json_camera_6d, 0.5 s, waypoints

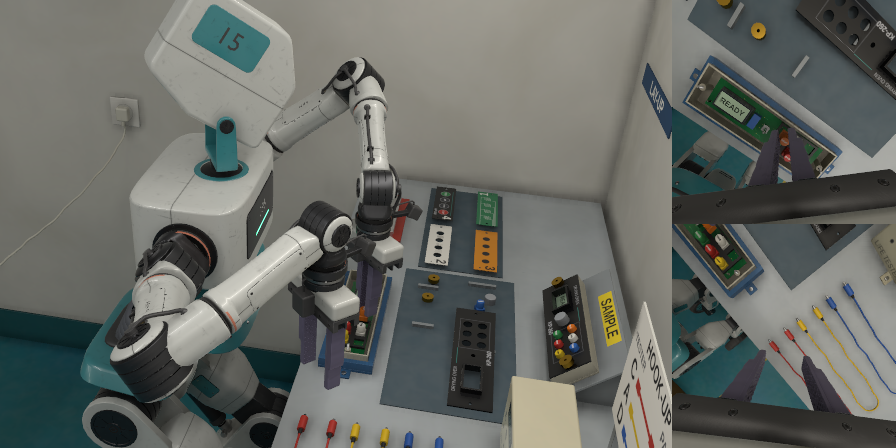R -26 228 1247, -4 87 50, 55 43 -71, 60. L 60 159 1524, -5 86 50, 56 44 -70, 15. Base. Camera 955, 5 -87 -50
{"right": {"position": [-0.026, 0.228, 1.247], "rotation": [0.834, -0.244, 0.495, 0.550, 0.434, -0.713], "gripper": 0.060}, "left": {"position": [0.060, 0.159, 1.524], "rotation": [0.824, -0.250, 0.509, 0.565, 0.436, -0.700], "gripper": 0.015}, "base": [0.000, 0.000, 0.000]}

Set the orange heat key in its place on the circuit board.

{"right": {"position": [-0.025, 0.228, 1.248], "rotation": [0.825, -0.246, 0.509, 0.563, 0.430, -0.706], "gripper": 0.060}, "left": {"position": [0.060, 0.166, 1.528], "rotation": [0.826, -0.245, 0.508, 0.562, 0.434, -0.704], "gripper": 0.012}, "base": [0.000, 0.000, 0.000]}
